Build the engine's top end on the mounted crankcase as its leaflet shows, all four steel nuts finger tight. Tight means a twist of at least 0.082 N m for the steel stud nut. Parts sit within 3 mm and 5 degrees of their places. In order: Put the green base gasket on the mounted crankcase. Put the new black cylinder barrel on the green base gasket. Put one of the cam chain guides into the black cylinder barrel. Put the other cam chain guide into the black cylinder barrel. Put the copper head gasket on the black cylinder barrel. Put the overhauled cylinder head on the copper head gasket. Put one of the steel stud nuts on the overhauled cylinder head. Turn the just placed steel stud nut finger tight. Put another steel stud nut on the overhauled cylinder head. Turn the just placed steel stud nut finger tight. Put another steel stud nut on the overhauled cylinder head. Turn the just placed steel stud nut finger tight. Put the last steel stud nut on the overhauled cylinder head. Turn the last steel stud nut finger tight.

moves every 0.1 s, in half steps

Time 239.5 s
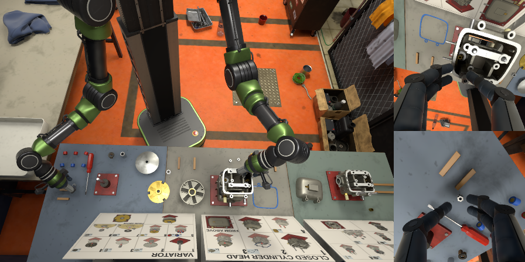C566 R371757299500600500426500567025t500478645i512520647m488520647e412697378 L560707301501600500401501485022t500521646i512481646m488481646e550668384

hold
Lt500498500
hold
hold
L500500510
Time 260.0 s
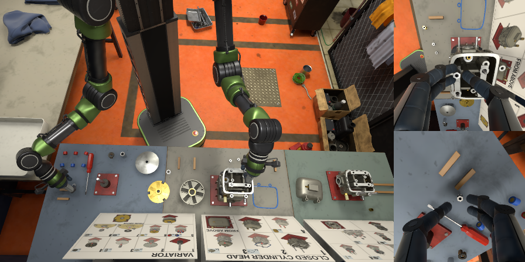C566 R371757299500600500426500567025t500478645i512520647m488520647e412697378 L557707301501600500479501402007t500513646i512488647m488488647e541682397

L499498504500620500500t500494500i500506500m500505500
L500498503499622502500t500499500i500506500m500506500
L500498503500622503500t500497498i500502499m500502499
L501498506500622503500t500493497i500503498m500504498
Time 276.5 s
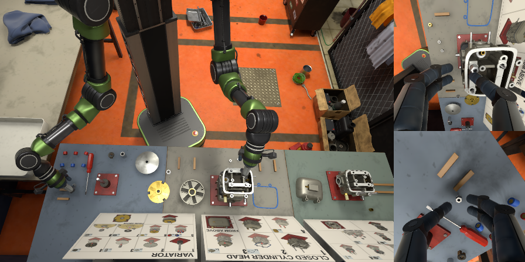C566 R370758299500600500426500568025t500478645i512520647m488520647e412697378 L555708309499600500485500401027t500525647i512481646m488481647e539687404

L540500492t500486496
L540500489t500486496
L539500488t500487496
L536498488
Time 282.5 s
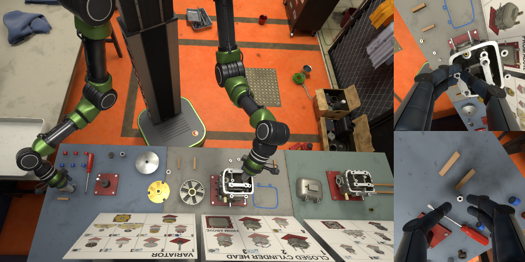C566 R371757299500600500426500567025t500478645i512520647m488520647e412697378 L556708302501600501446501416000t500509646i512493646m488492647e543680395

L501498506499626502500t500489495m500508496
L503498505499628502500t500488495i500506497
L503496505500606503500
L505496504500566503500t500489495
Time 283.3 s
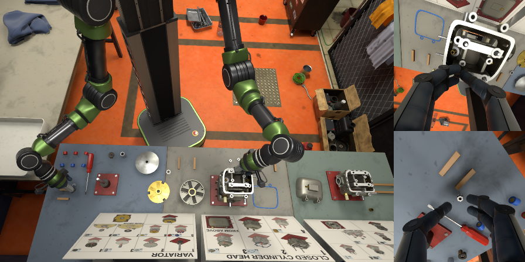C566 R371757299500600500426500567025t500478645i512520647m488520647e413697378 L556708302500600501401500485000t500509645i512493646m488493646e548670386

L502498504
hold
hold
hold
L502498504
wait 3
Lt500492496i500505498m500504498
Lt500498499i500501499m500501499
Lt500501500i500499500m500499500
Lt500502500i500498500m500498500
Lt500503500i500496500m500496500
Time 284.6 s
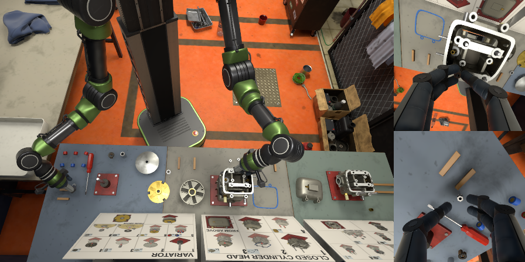C566 R371757299500600500426500567025t500478645i512520647m488520647e413697378 L556708302500600500401500485003t500511646i512491646m488491646e548670386

Lt500504500i500495500m500495500
Lt500508500i500491500m500490500
Lt500506500m500493501
Li500496501
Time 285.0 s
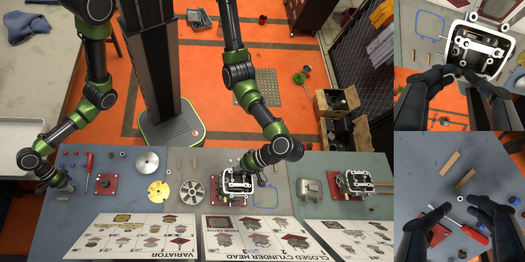C566 R371757299500600500426500567025t500478645i512520647m488520647e412697378 L556708302500600501401500485018t500518646i512483646m488483647e548670386

Lm500499500
L500498503500490500500
L502498501498454499500
L504498501498414499500
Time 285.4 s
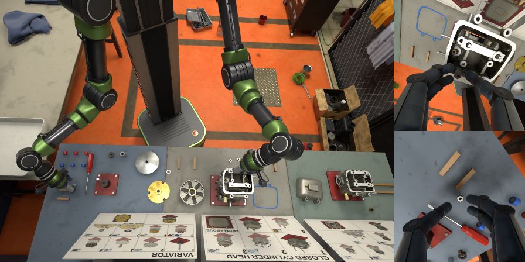C566 R371757299500600500426500567025t500478645i512520647m488520647e412697378 L556708302500600501405501470019t500519646i512483647m488483646e548671387

L504498501498386499500
L504498501499376502500
L502498501497374500500
L502498501497382500500
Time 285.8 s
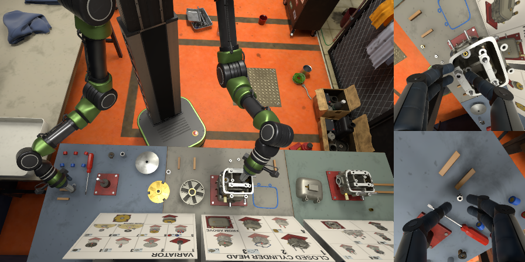C566 R371757299500600500426500567025t500478645i512520647m488520647e412697378 L557708302500600501449501414019t500519646i512483647m488483646e544679394

L500498500497420500500
L500498500498460499500
hold
hold
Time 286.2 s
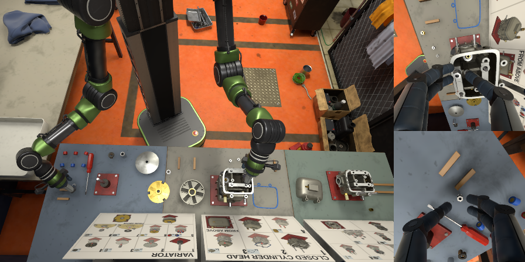C566 R371757299500600500426500567025t500478645i512520647m488520647e412697378 L557708301500600500473500404019t500519646i512483647m488483646e541682397

L502498504500500500500
Lt500499500i500501500
Lt500495500i500506500m500505500
hold
L500498503t500495500i500506500
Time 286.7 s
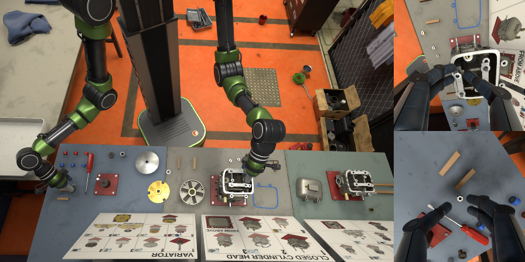C566 R371757299500600500426500567025t500478645i512520647m488520647e412697378 L557707302500600500473500404012t500515646i512486647m488486647e541682397

Lt500495500i500506500m500505500
Lt500495500i500506500m500505500
Lt500495500i500506500m500505500
Lt500499499i500501499m500501499
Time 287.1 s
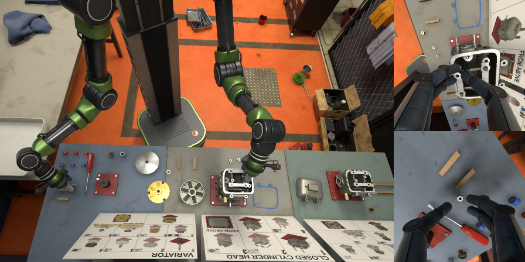C566 R371757299500600500426500567025t500478645i512520647m488520647e412697378 L557707302500600500473500404002t500511646i512493647m488489647e541682397

Lt500496498i500503498m500503498
Lt500493496i500504497m500506497
hold
L501498506500526500500t500493497
L501498506500570500500i500503499m500506498
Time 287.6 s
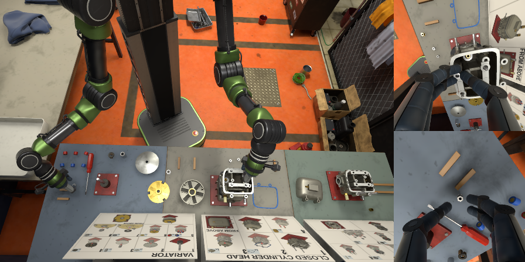C566 R371757299500600500426500567025t500478645i512520647m488520647e412697378 L557708302501600501466501406000t500510645i512494646m488490646e542682397

L501496506500606500500
L501496506499626502500t500492497i500505498
L499496507500632503500t500491496m500506498
L501496508500632503500t500490495i500506497m500507497
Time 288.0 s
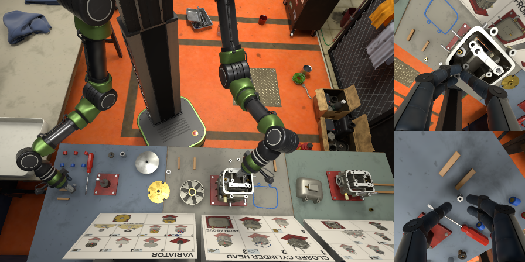C566 R371757299500600500426500567025t500478645i512520647m488520647e412697378 L556708302501600500412501453000t500510645i512495645m488491646e546676391

L502496507500606503500t500490496
L502496507500564503500i500505498
hold
hold
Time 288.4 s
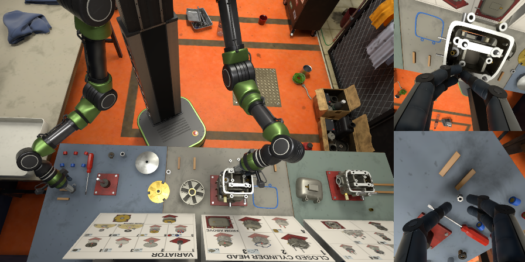C566 R371757299500600500426500567025t500478645i512520647m488520647e413697378 L556708302500600500401500489000t500510645i512496645m488492646e548670385

hold
L502498504
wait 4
Lt500492496i500504498m500505498
Lt500498498i500498500m500500499
Lt500506500i500490501m500494500
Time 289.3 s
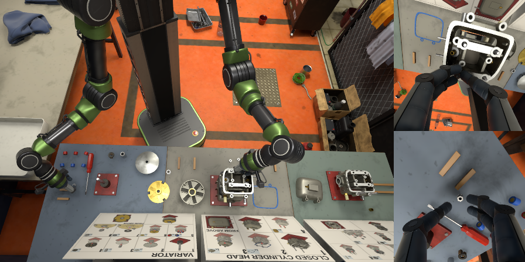C566 R371757299500600500426500567025t500478645i512520647m488520647e413697378 L556708302500600500401500489001t500510645i512494645m488490646e548669385

Lt500509501i500487502m500492501
Lt500509501i500488501m500491501
Lt500505501i500494501m500495501
Li500498500m500498500
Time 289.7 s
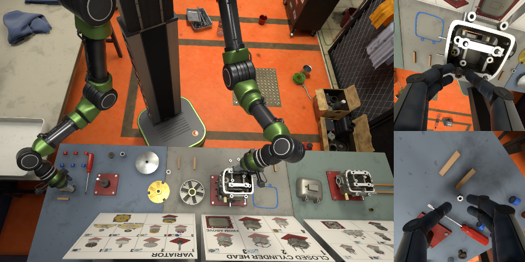C566 R372757299500600500426500567025t500478645i512520647m488520647e413697378 L556707302500600500401500489019t500519646i512482647m488482647e548669385

hold
L500498503500480500500
L503498503498438499500t500499500
L503498503498400499500
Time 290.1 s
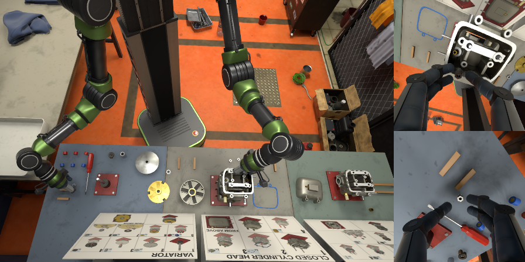C566 R371757299500600500426500567025t500478645i512520647m488520647e412697378 L557708302501600501405501469019t500519646i512482647m488482647e548671387

L503498503498378499500
L502498501499370502500
L502498501497368500500
L500498500497388500500
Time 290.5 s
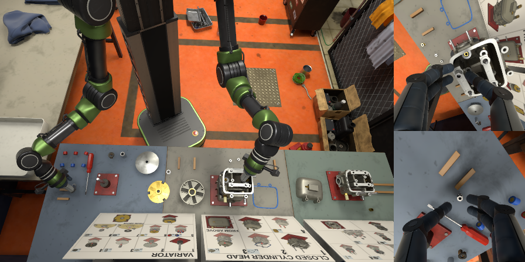C566 R371757299500600500426500567025t500478645i512520647m488520647e412697378 L557707302500600501454501411019t500518646i512482647m488482647e544680395

L500498500497430500500
hold
hold
hold
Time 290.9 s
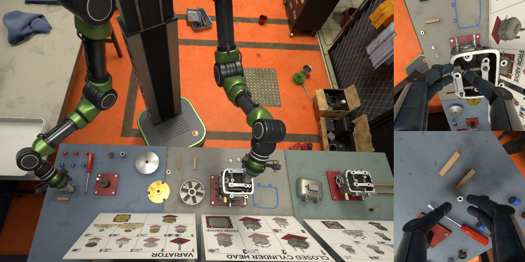C566 R371757299500600500426500567025t500478645i512520647m488520647e412697378 L557707301500600500474500404019t500518646i512482647m488482647e541682397

hold
Lt500496500i500504500m500503500
Lt500494500i500505500m500505500
Lt500494500i500505500
L500498503t500494500i500505500m500505500
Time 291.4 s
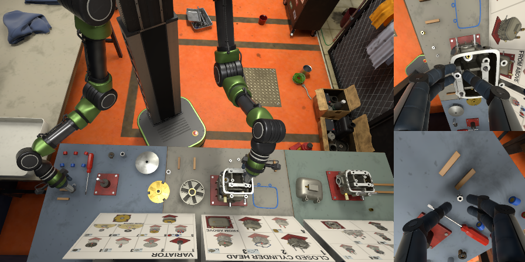C566 R371757299500600500426500567025t500478645i512520647m488520647e412697378 L557707302500600500473500404010t500513646i512486647m488486647e541682397

Lt500494500i500505500m500505500
Lt500494500i500505500m500505500
L502498504500504500500t500499500i500506500m500501500
L501498506500540500500t500498499i500503500m500502500
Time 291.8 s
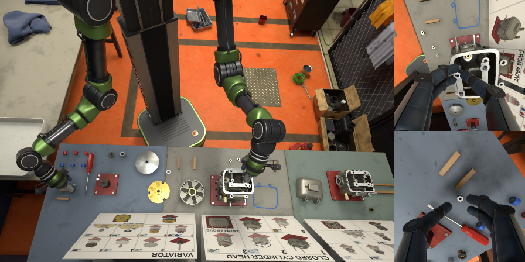C566 R371757299500600500426500567025t500478645i512520647m488520647e412697378 L557707301500600500473500404002t500510647i512492647m488489647e541682397

L501500506500582500500t500493497i500502499m500505498
L501500506500614500500t500488495i500504497m500507497
L501498506500628500500t500486494i500506497m500508497
L501498506499632502500t500486493i500506497m500507497
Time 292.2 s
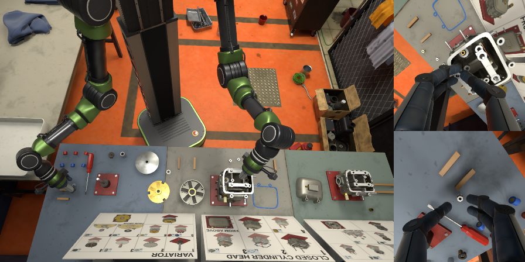C566 R371757299500600500426500567025t500478645i512520647m488520647e412697378 L556708302501600501425501434000t500509646i512494646m488491646e545677392

L502498507500628503500t500487494m500508497
L502496507500592503500
L505496507500550503500
hold
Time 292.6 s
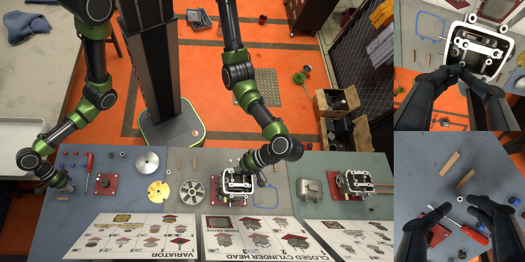C566 R371757299500600500426500567025t500478645i512520647m488520647e413697378 L556707302500600500401500487000t500509646i512494646m488491646e548670386

hold
hold
L502498504500500500500
hold
hold
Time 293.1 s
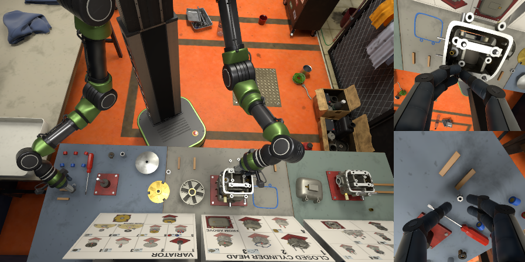C566 R371757299500600500426500567025t500478645i512520647m488520647e413697378 L556708302499600500401499489000t500509646i512494646m488491646e548670385

hold
L500498503500500500500
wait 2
L502498504
hold
Lt500490495i500504498m500506497
Lt500498498i500498500m500500499
Lt500507500i500491501m500494500
Lt500510500i500489501m500492500
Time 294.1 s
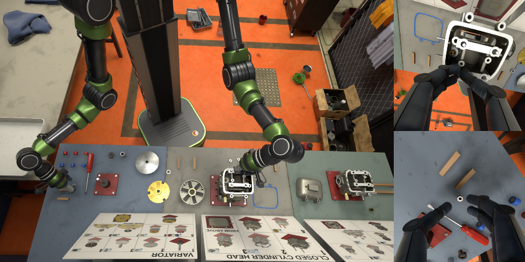C566 R371757299500600500426500567025t500478645i512520647m488520647e413697378 L556708302499600500401499489002t500510645i512492646m488489646e548670385

Lt500510500i500489501m500492500
Lt500506500i500494500
Lt500502500i500498500m500498500
hold
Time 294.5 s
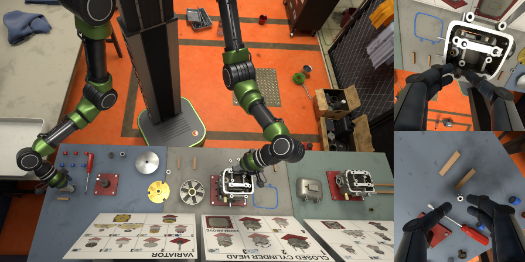C566 R371757299500600500426500567025t500478645i512520647m488520647e412697378 L556707302499600500401499489020t500519645i512482647m488482646e548670385

L502498501501476498500m500501500
L506498502501432498500
L506498502501394498500
L505498504498376499500
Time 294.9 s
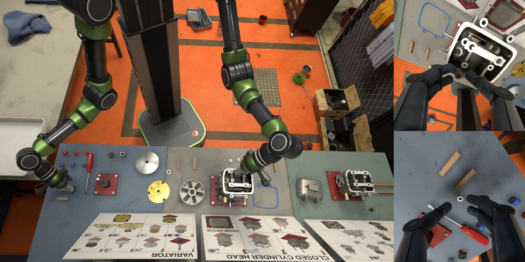C566 R371757299500600500426500567025t500478645i512520647m488520647e412697378 L556708302500600501406501467019t500519645i512482647m488482646e547674389

L502496501497370500500
L502498501497370500500
L500498500497392500500
L500498500497434500500
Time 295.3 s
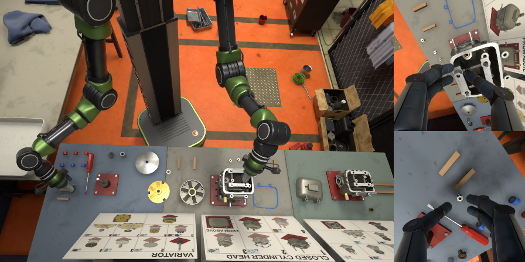C566 R371757299500600500426500567025t500478645i512520647m488520647e412697378 L557707302500600501462501408019t500519645i512482647m488483646e542681396

hold
hold
hold
hold
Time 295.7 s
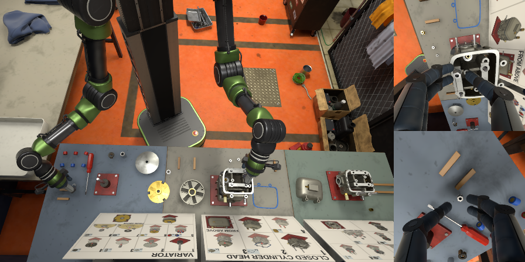C566 R371757299500600500426500567025t500478645i512520647m488520647e412697378 L557707301500600500474500403019t500519645i512482647m488483646e541682397

Lt500496500i500504500m500503500
Lt500495500i500505500m500504500
Li500505500m500504500
Lt500495500i500505500m500504500
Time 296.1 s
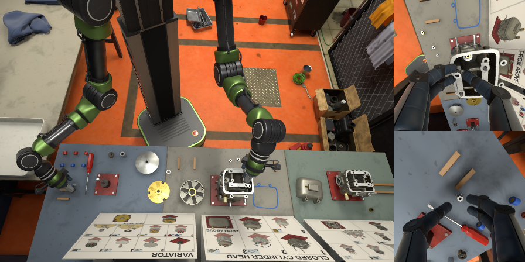C566 R371757299500600500426500567025t500478645i512520647m488520647e412697378 L557707301500600500474500404010t500514645i512487647m488486646e541682397

Lt500495500i500505500m500504500
Lt500495500i500505500m500504500
Lt500495500i500505500m500499500
Lt500501500i500505500m500499500
